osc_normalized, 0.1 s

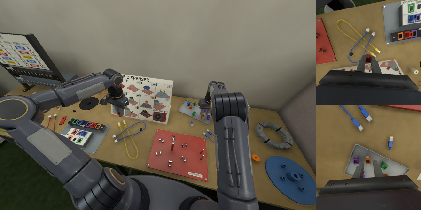R 619 -181 61, 0 0 -100, -20 98 0, 28. L 418 324 167, -12 3 -99, 26 97 0, 16. Base. Camera 51 19 692, 66 15 -73, 22 -97 0

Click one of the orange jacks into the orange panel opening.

[0.000, 0.002, -0.017, 0.000, 0.000, 0.000, 0.49, 0.000, 0.000, 0.000, 0.000, 0.000, 0.000, 1.00, 0.000, 0.000, 0.000]
